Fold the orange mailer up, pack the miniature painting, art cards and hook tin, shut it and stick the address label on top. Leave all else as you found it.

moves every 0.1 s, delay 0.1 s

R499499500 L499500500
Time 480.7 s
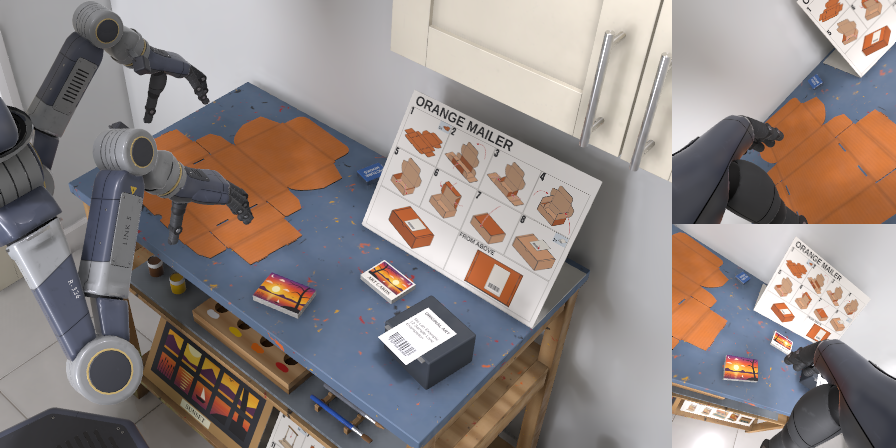C543 R439743512500600500583500556096t515488623i521606624m504606625r487607622l472604602e411742437 L415745596500600500417500444096t515512623i521394624m504394625r487393622l472396602e355749546

B498500506
L498499500 B493499520
B486497538
B481496551
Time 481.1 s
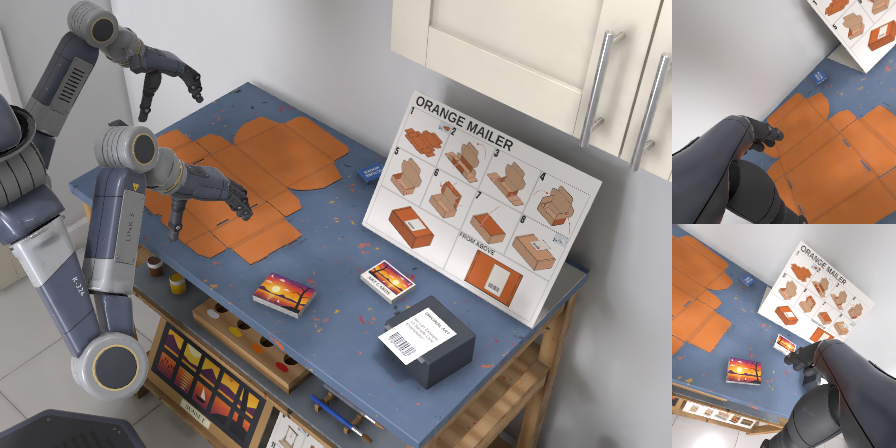C543 R438743515499600500580501560096t515488623i521606624m504606625r487607622l472604602e412742439 L411745598500600500420500440096t515512623i521394624m504394625r487393622l472396602e353749545

B479496556
R497499499 B481497553
B485498542
R501501502 B491498525
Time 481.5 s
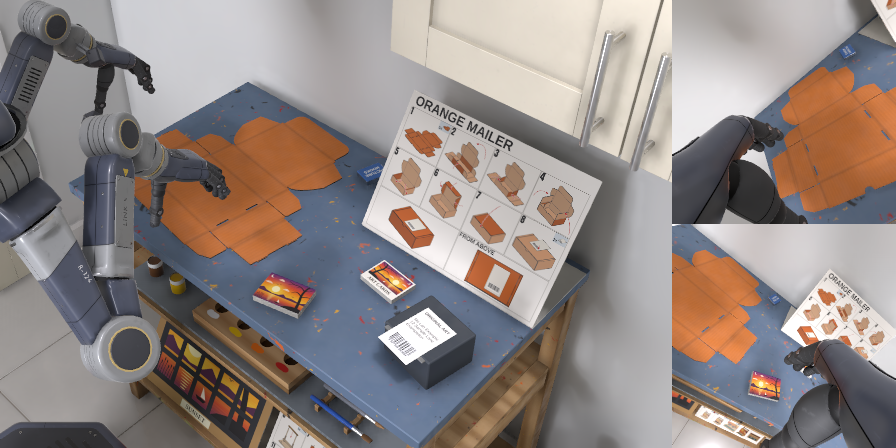C543 R427743525500600500569500572096t515488623i521606624m504606625r487607622l472604602e416742446 L387745603500600500430500428096t515512623i521394624m504394625r487393622l472396602e341749542

hold
hold
hold
hold
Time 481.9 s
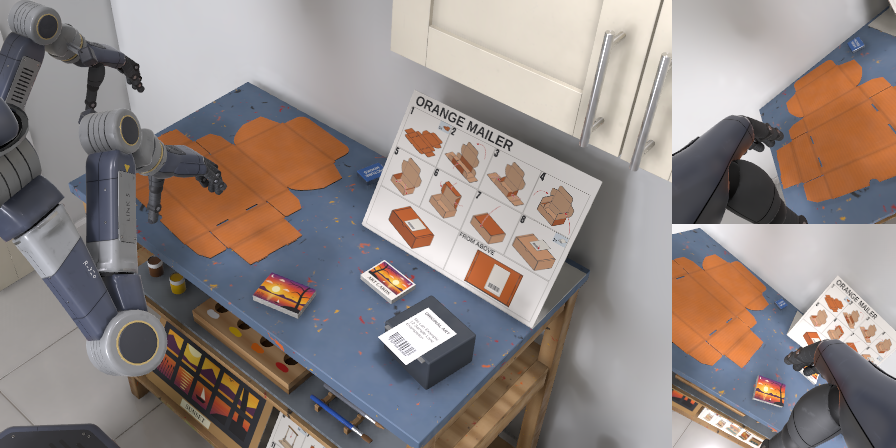C543 R427743527500600500567500574096t515488623i521606624m504606625r487607622l472604602e417742448 L385745604500600500432500426096t515512623i521394624m504394625r487393622l472396602e338749541

hold
hold
hold
hold
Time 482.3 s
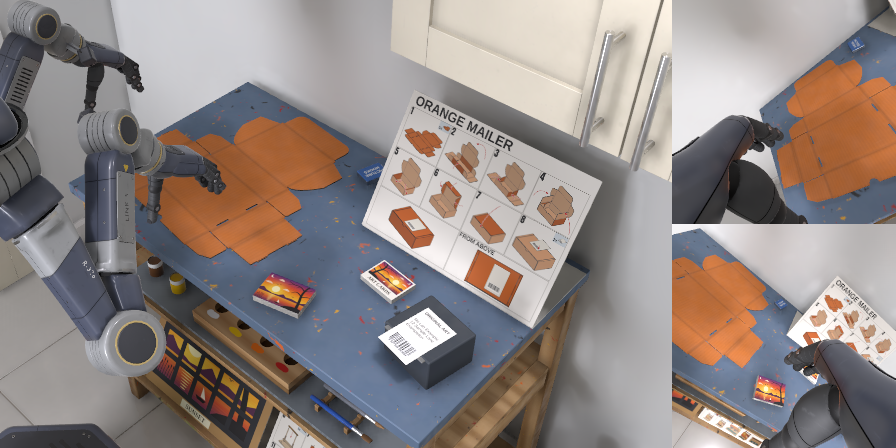C543 R426743527500600500568500574096t515488623i521606624m504606625r487607622l472604602e417742448 L384745603500600500432500426096t515512623i521394624m504394625r487393622l472396602e338749541

hold
hold
Re505501502 Le503501501
R498498499e508502504 L498498499e506503501
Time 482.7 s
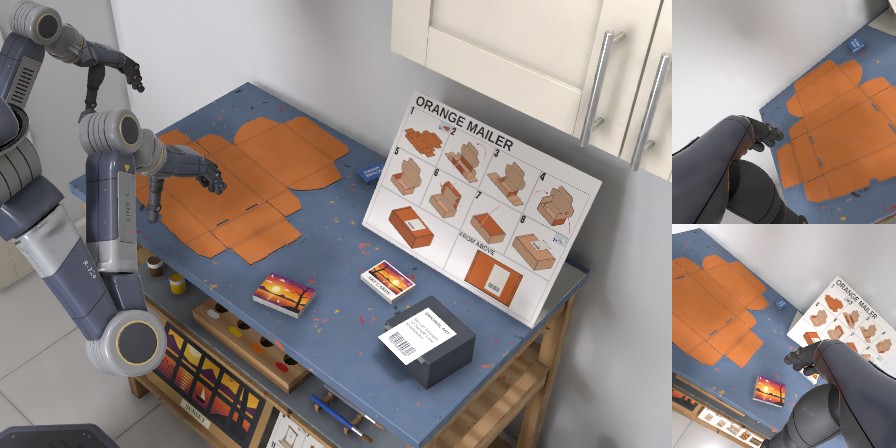C543 R426743527500600500568500574096t515488623i521606624m504606625r487607622l472604602e417742448 L384745604500600500432500426096t515512623i521394624m504394625r487393622l472396602e338749541

Re511503506 Le509503502
Re513503507 Le510504502
Re515504508 Le511505503
Re517504509 Le513506504
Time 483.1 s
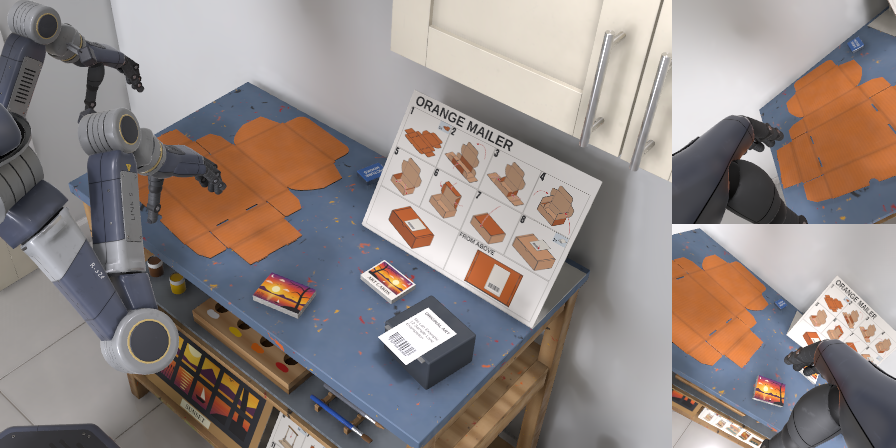C543 R426743527500600500568500574096t515488623i521606624m504606625r487607622l472604602e421743450 L384745603500600500432500426096t515512623i521394624m504394625r487393622l472396602e341751541

Re518504511 Le514506504
Re519503512 Le515506505
Re520503513 Le516506506
Re520502513 Le516506506
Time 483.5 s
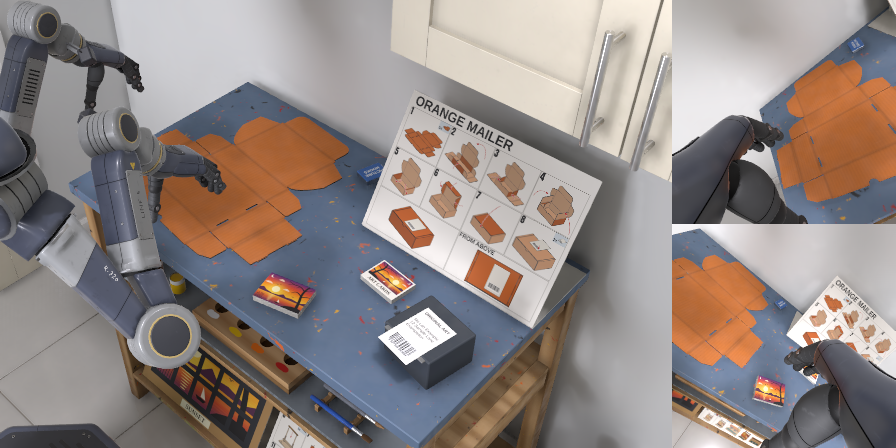C543 R426743527500600500568500574096t515488623i521606624m504606625r487607622l472604602e429745454 L384745603500600500432500426096t515512623i521394624m504394625r487393622l472396602e346754543

Re520500511 Le516506507
Re521494506 Le515506507
Re520490502 Le515505507
Re518489500 Le514505507
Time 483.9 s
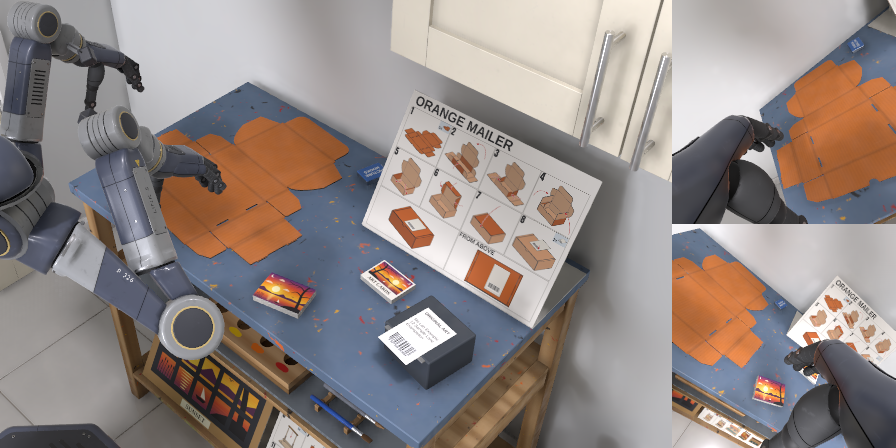C543 R426743527500600500568500574096t515488623i521606624m504606625r487607622l472604602e438745459 L384745603500600500432500426096t515512623i521394624m504394625r487393622l472396602e353757546

Re515490500 Le513504507
Re512491500 Le513502504
Re510493500 Le515499498
Re509495500 Le516497495
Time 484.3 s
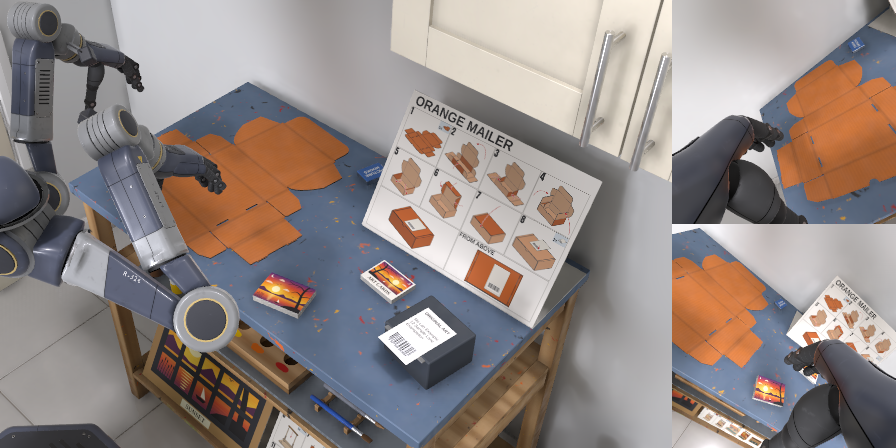C543 R426743527500600500568500574096t515488623i521606624m504606625r487607622l472604602e445740459 L384745603500600500432500426096t515512623i521394624m504394625r487393622l472396602e359758548

Re507496501 Le514496495
Re505497501 L499500500e511497495
Re503498500 Le508497496
Re502499500 Le507498497
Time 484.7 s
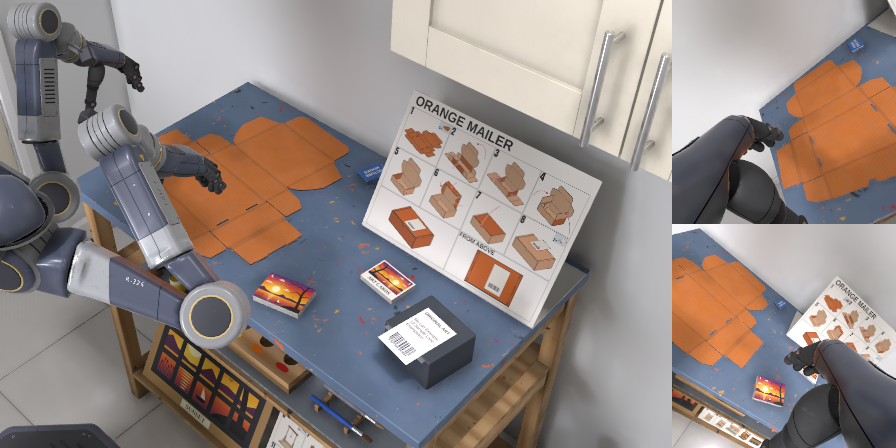C543 R426743527500600500568500574096t515488623i521606624m504606625r487607622l472604602e448738459 L384745603500600500432500426096t515512623i521394624m504394625r487393622l472396602e365757546

R498500500e502499499 L498500500e505499497
Re501500499 Le504499498
R499500500
hold
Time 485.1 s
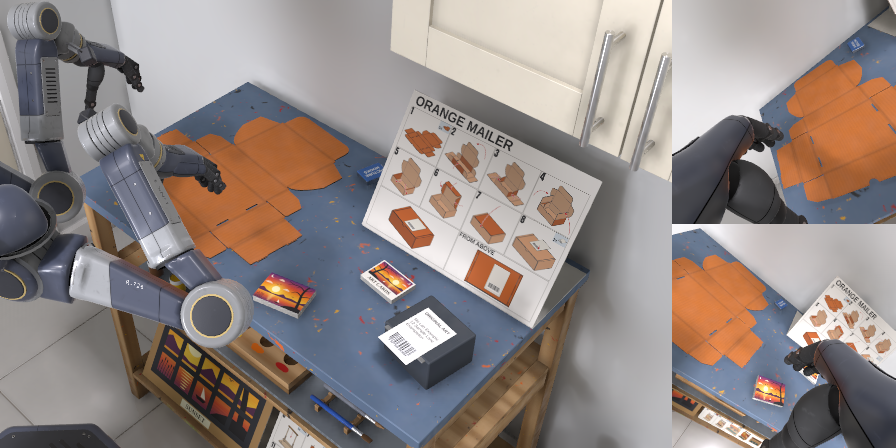C543 R426743527500600500567500574096t515488623i521606624m504606625r487607622l472604602e449737459 L384745603500600500432500426096t515512623i521394624m504394625r487393622l472396602e368756544

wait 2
R498500500
L500499502501500500500
L502497507503501499500e500502507
L505493513505502498500e499504514
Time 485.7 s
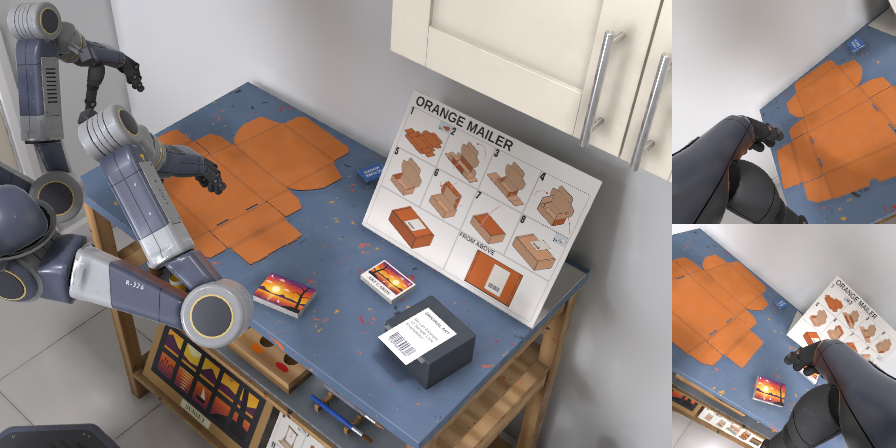C543 R426743527500600500568500574096t515488623i521606624m504606625r487607622l472604602e449737459 L385745604500600501432500426096t515512623i521394624m504394625r487393622l472396602e368756545

L508490518507503498500e498505520
L511488523510504499500e495507526
L513488527511504499500e492509532
L514489529511506499500e489510536
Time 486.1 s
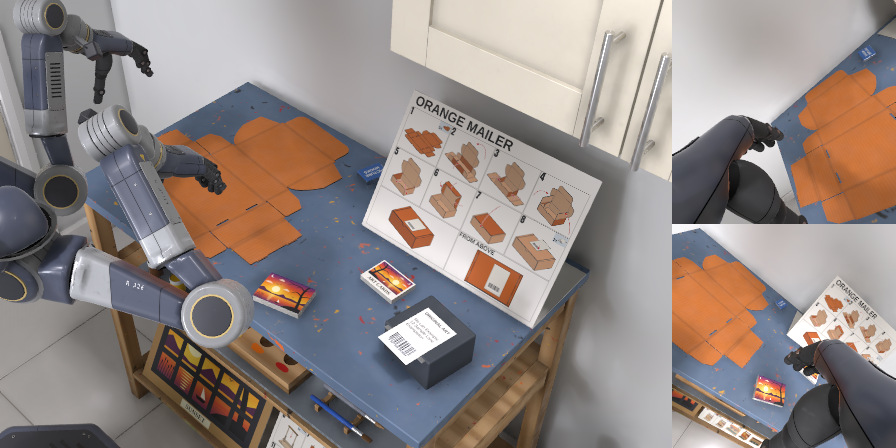C543 R426743527500600500568500574096t515488623i521606624m504606625r487607622l472604602e449737459 L389741612502599512429510430096t515512623i521394624m504394625r487393622l472396602e367758553

L515493531511507500500e485512540
L516498532510507500500e481512541
L515504533508508501500e477512541
L512512533506509502500e472512541
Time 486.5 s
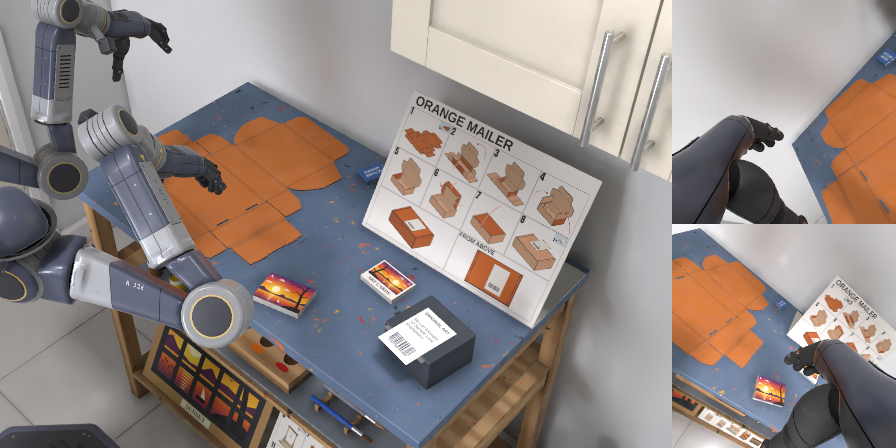C543 R426743527500600500568500574096t515488623i521606624m504606625r487607622l472604602e449737459 L396737626503596527423520439096t515512623i521394624m504394625r487393622l472396602e361762570

L509521532503508503500e467512540
L505530531499507503500e464512537
L499537529495507503500e462512533
L494542527493505502500e461511528
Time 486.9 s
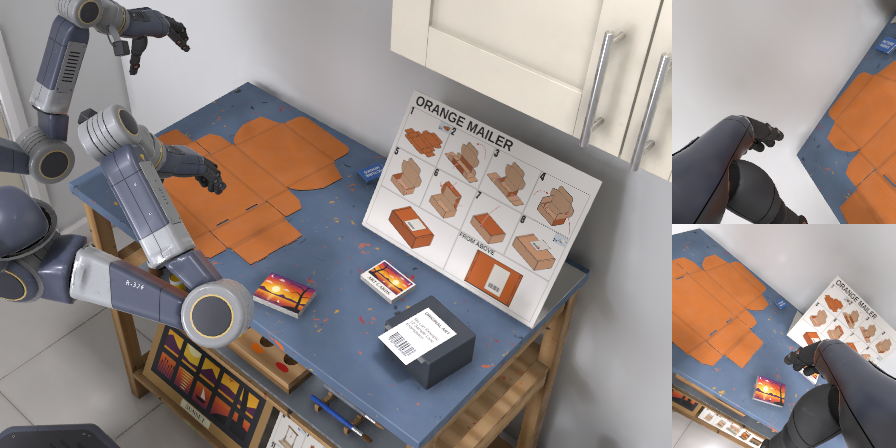C543 R426743527500600500568500574096t515488623i521606624m504606625r487607622l472604602e449737459 L401746641501595531415517450096t515512623i521394624m504394625r487393622l472396602e347767588

L489544525491503501500e461510523
L485544521489502500500e462508519
L483542517489500500500e465507515
L482537514489499500500e470506511
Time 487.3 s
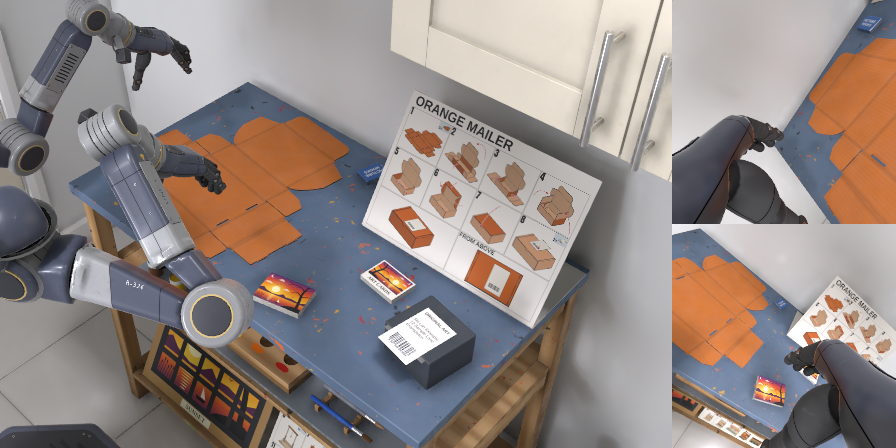C543 R426743527500600500568500574096t515488623i521606624m504606625r487607622l472604602e449737459 L397766651499598518412508453096t515512623i521394624m504394625r487393622l472396602e331771599

L483532511490499499500e475505508
L485525508492498499500e480504505
L488518505494498499500e486502503
L493510502497499499500e492501501
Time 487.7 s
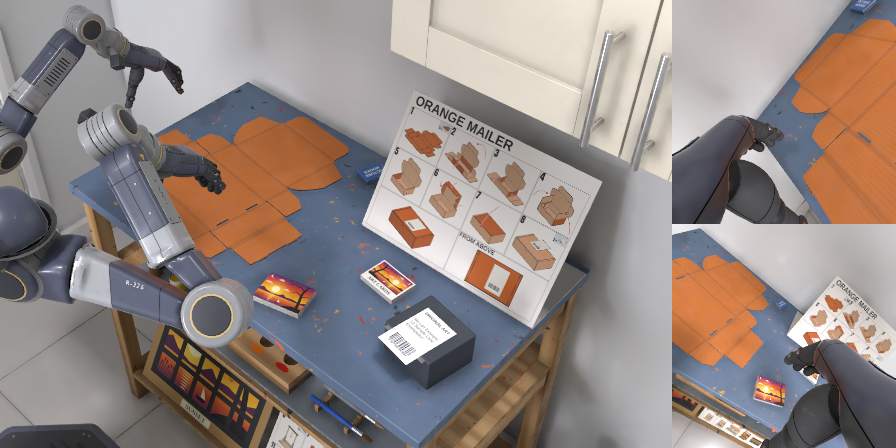C543 R426743527500600500568500574096t515488623i521606624m504606625r487607622l472604602e449737459 L391780656499600503413501451096t515512623i521394624m504394625r487393622l472396602e319773603

L497504500e497500501
hold
L499499500500500500500
hold
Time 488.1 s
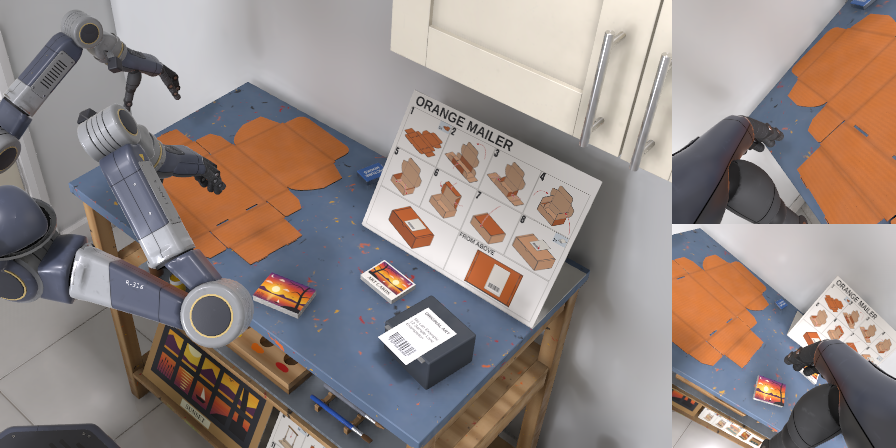C543 R426743527500600500568500574096t515488623i521606624m504606625r487607622l472604602e449737459 L389783656500600500413500450096t515512623i521394624m504394625r487393622l472396602e316774603

hold
hold
L499499499
hold
L498499499
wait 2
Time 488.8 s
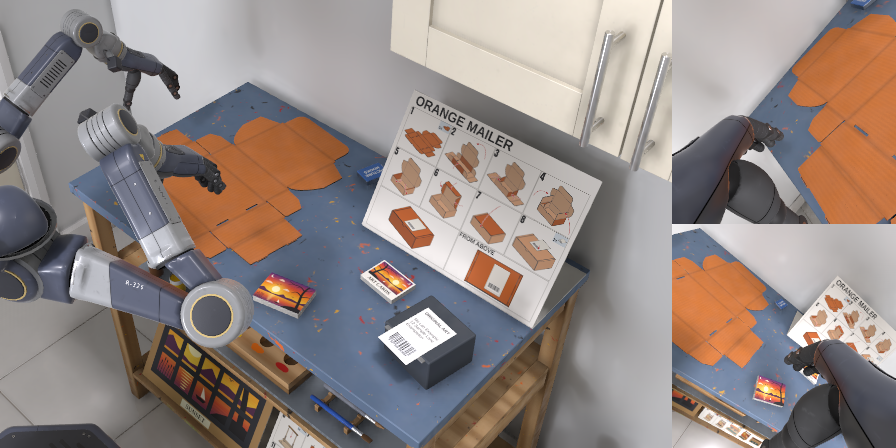C543 R426743527500600500568500574096t515488623i521606624m504606625r487607622l472604602e449737459 L389783656500600500413500450096t515512623i521394624m504394625r487393622l472396602e316774603

hold
R499500500
R501500505500499501500
R506503514500497503500
R512507524500494506500e500511506
R518514533500492507500e499514509
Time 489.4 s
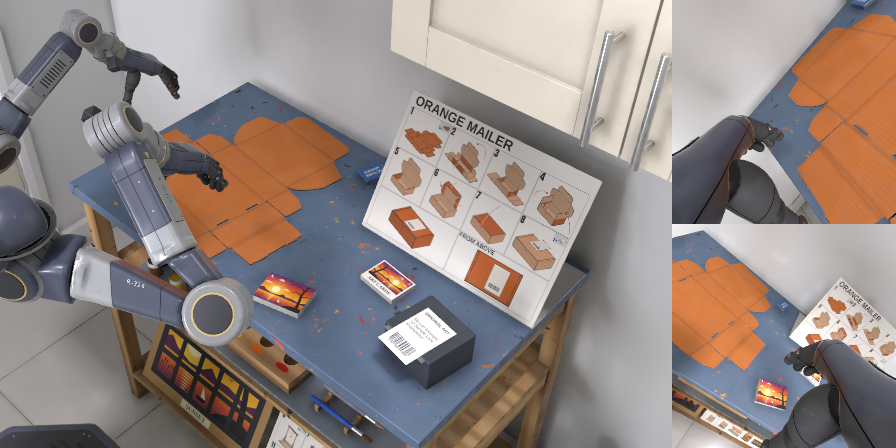C543 R427744530498600500566502575096t515488623i521606624m504606625r487607622l472604602e449739460 L388783656500600500413500450096t515512623i521394624m504394625r487393622l472396602e316774603

R525522540499492506500e499517514
R529533543498492504500e498519516
R531544542497492502500e497520515
R531552537496492500500e496520515
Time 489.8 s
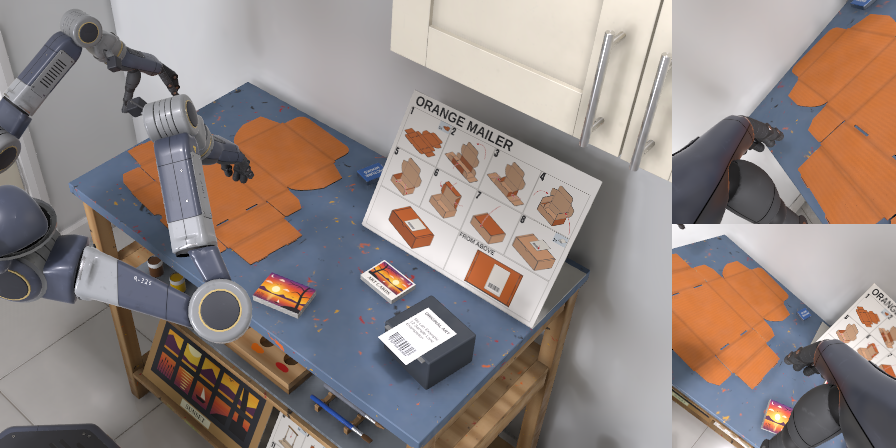C543 R438754547488599496556510582096t515488623i521606624m504606625r487607622l472604602e448745466 L389783656500600500413500450096t515512623i521394624m504394625r487393622l472396602e316774603

R528554529495492498500e496518513
R523550521495493497500e496515511
R516540514496495496500e496513508
R509526507498497497500e497508505
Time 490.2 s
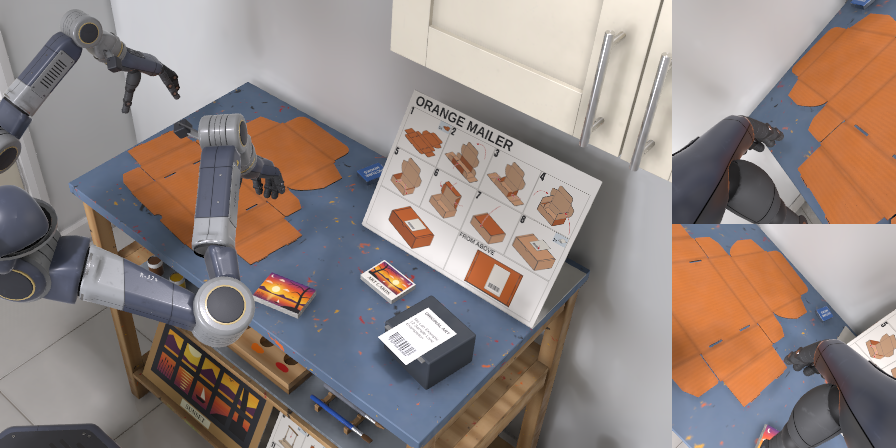C543 R450777560489598486546517587096t515488623i521606624m504606625r487607622l472604602e447752472 L389783657500600500413500450096t515512623i521394624m504394625r487393622l472396602e316774603

R503511502
R501502500
hold
hold
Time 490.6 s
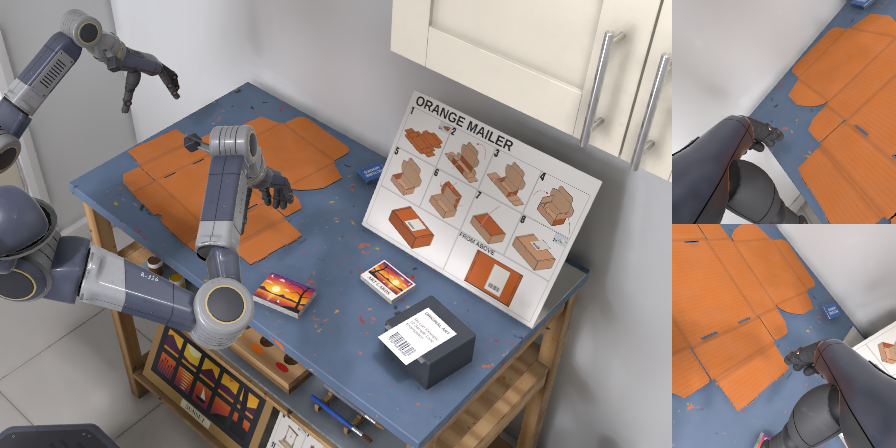C543 R453784562492598484544518588096t515488623i521606624m504606625r487607622l472604602e446754473 L389783656500600500413500450096t515512623i521394624m504394625r487393622l472396602e316774603

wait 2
R498499499500499500500
R498499498
hold
R499499499
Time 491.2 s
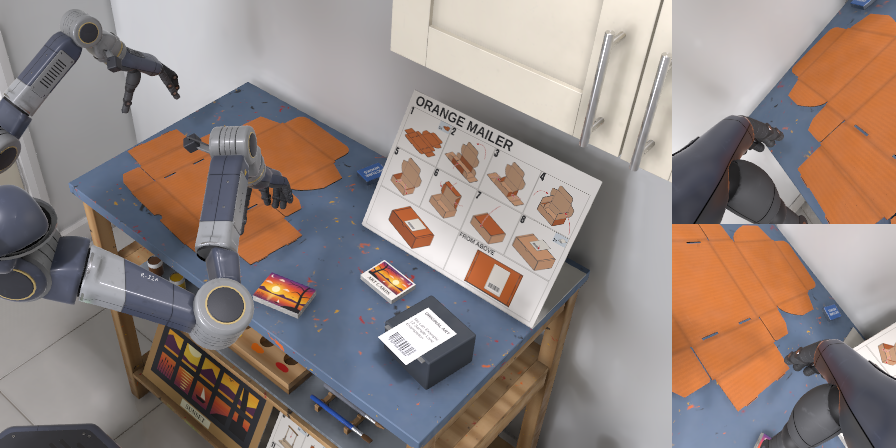C543 R453784562492598484543518589096t515488623i521606624m504606625r487607622l472604602e446755473 L389783656500600500413500450096t515512623i521394624m504394625r487393622l472396602e316774603

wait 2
Lt502499500i500499499
Lt527482502i501494497m500494499r500498500
Lt554452492i503477488m500480496r499489496l498497498
Lt557424473i504470481m500466488r497476488l495493495
